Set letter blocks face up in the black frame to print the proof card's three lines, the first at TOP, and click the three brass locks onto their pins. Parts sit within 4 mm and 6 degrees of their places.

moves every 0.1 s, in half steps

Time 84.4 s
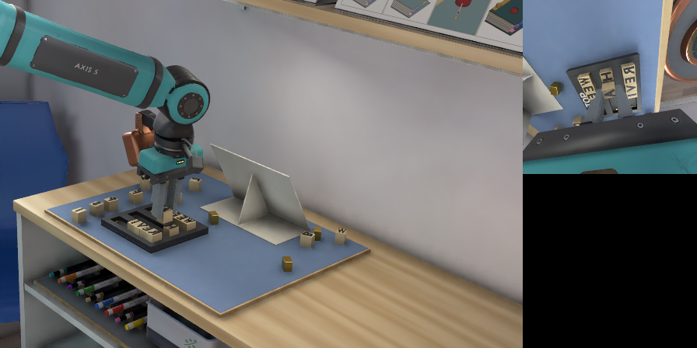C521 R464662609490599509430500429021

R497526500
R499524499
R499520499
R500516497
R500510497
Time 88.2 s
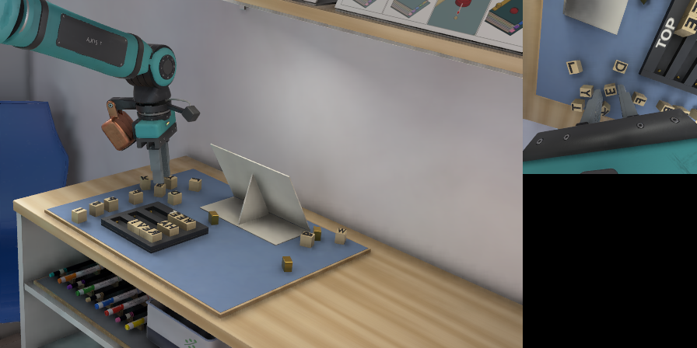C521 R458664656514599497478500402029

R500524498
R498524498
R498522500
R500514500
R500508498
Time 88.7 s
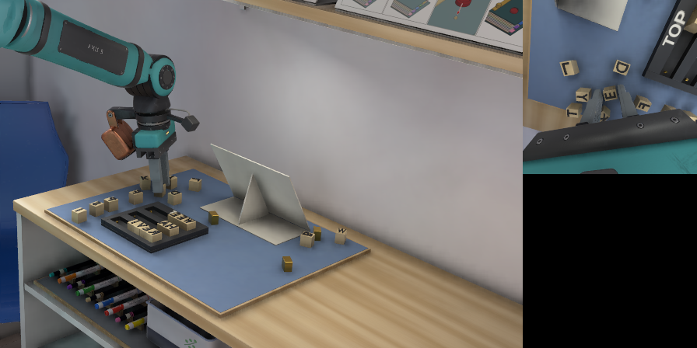C521 R458669656514599497478500402029

R500502498
hold
R500498498500500500471
hold
hold
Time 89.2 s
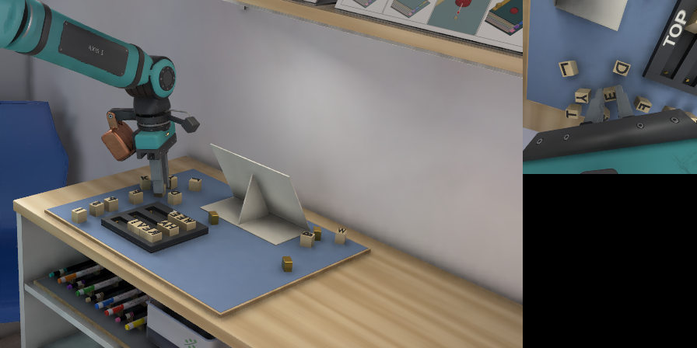C521 R458669656513599497478500402021

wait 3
R498486498
R498474498
R498460498
R500452498500502500500
R498452492502516500500
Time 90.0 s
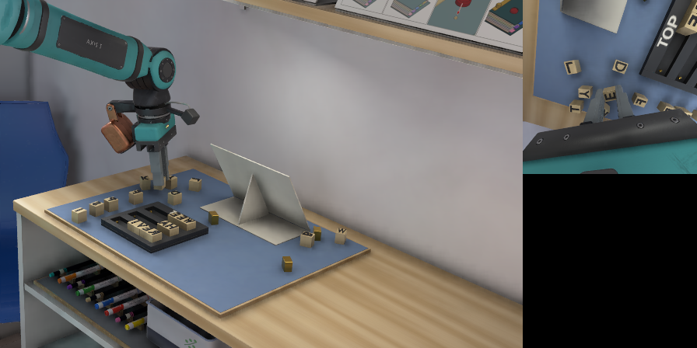C521 R458664656513599497478500402021

R497460484506536501500
R493472473511562502500
R491482463514582504500
R489488457513596505500
R487492454515602505500
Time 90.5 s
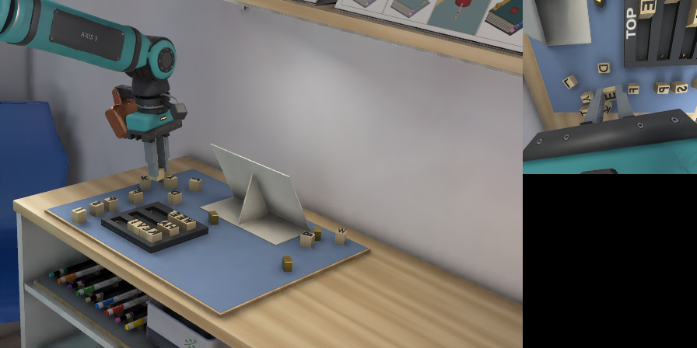C521 R457659650511599498438505422021

R488494453512604506500
R488494454513606507500
R489496455512606508500
R487496455510606507500
R487496455508606508500
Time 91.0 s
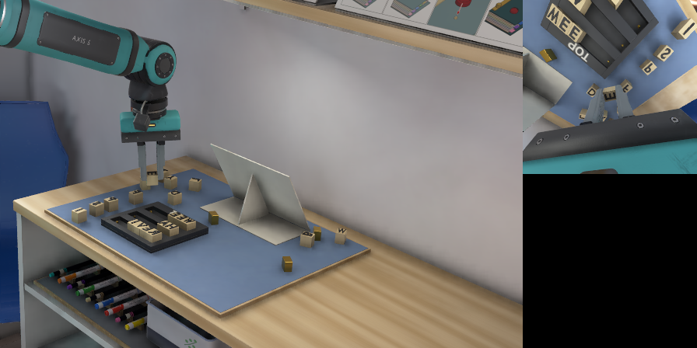C521 R454658641505600501401505490021

R487498454507608509500
R487496453507608510500
R488498454506606509500
R488498453504606509500
R489496455503606510500
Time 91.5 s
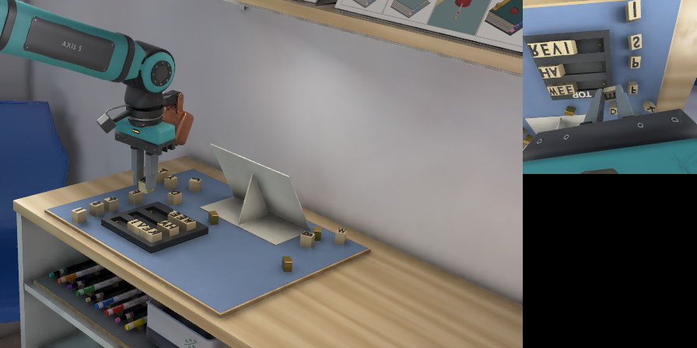C521 R452658632501600504418498558021

R488498455502606512500
R487498454502606513500
R486498454499606513500
R486498455498606514500
R489498454497606514500
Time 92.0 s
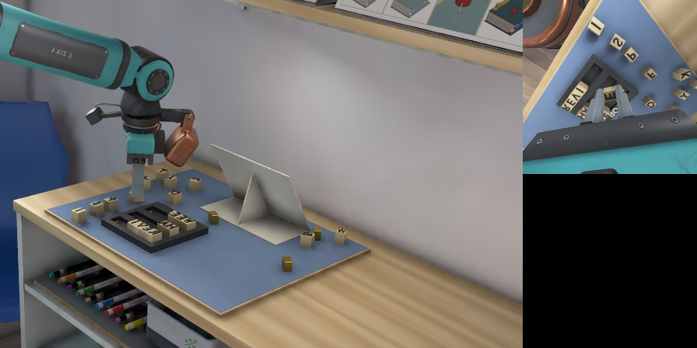C521 R449658621495600507492493599021

R488496455497606514500
R489498457495598514500
R489500464495588514500
R492502471496568510500
R493506479497550506500
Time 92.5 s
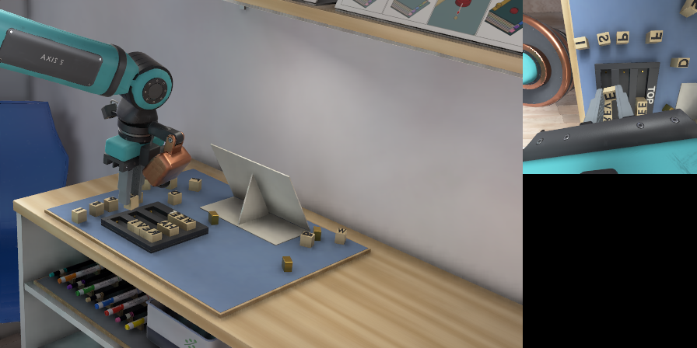C521 R447658613491599509558498581021

R495510486498532504500
R496512493500518503500
R499508496
hold
hold
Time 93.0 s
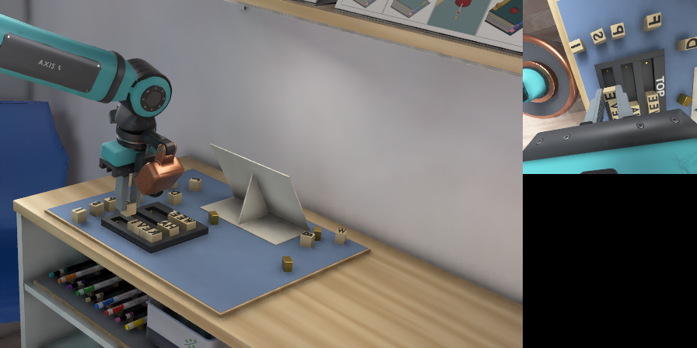C521 R447660611490599510570500572021

hold
R499502499
R500510500
R500520500
R500526500
R499528499
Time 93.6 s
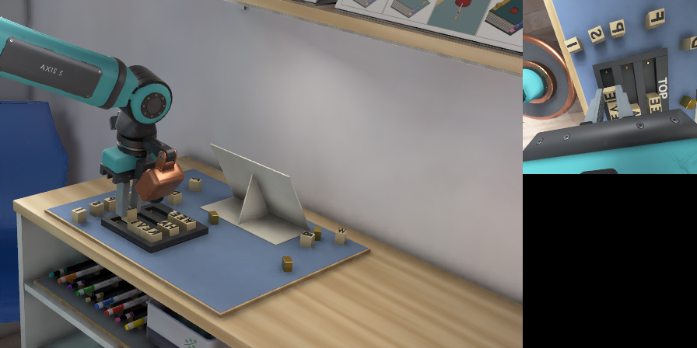C521 R447664611490599510570500572021

R499524499
R500520497499500499500
R500514497
R500510497
R500504497
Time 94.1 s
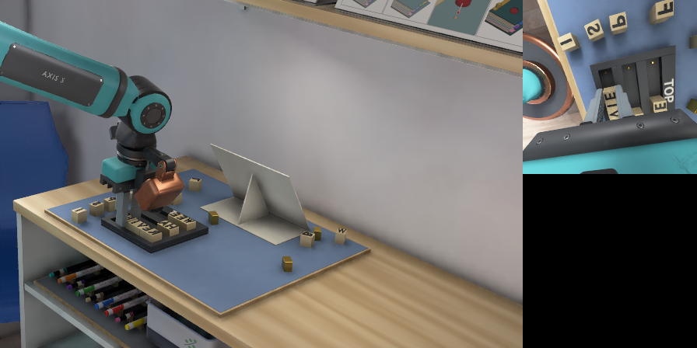C521 R447668611490599509570500572021

hold
R499500499
hold
hold
R499498499500500500510
R499498499500500500508
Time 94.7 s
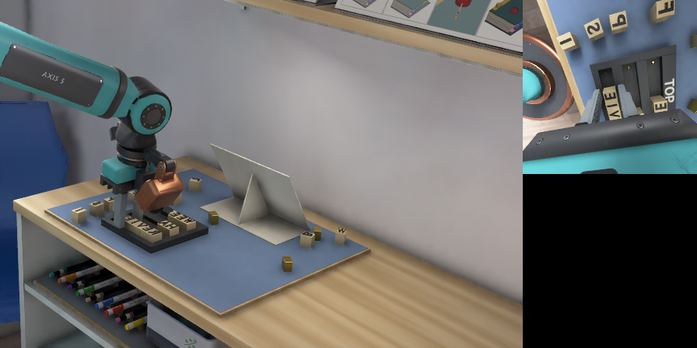C521 R447668611490599509570500572030

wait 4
R499492499
R499484499
R499472499
R501466499
R520464495
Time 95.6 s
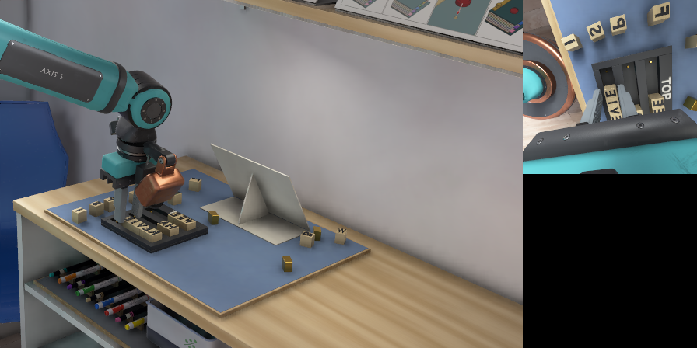C521 R447665611490599509570500572029

R547466488501496501496
R584474477501494501500
R617482469503490500500
R641488461503488500500
R652488459503488500500
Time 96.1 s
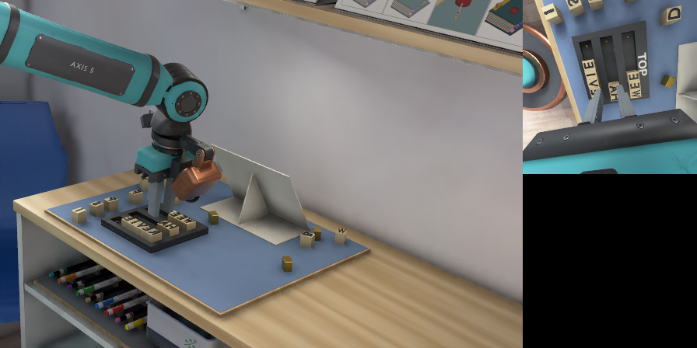C521 R462660607489599510567500574025

R657488458503488500500
R658488458502488499500
R658490457502486499500
R659492460502486499500
R655498477500484500500
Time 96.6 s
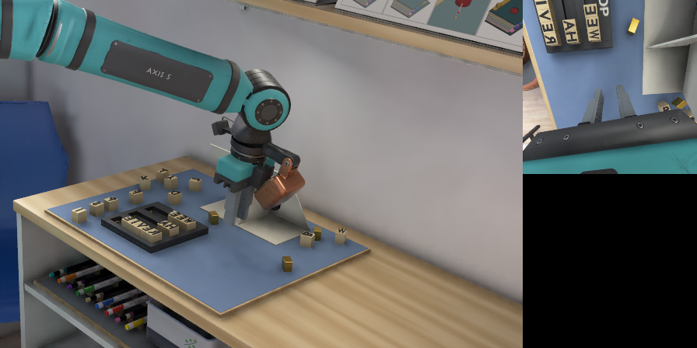C521 R500658598487599511558498581025

R647506503499480498500
R627512537496474498500
R604514559495474496500
R573514562496476498500
R548514552498484496500
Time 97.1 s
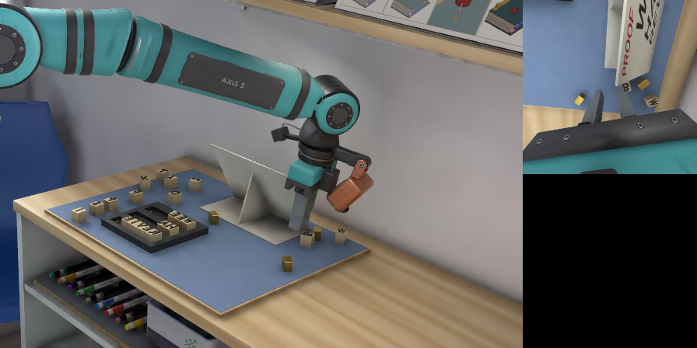C521 R526660604486599507544500590025

R524514531499490498500
R511512515
hold
hold
R498498501
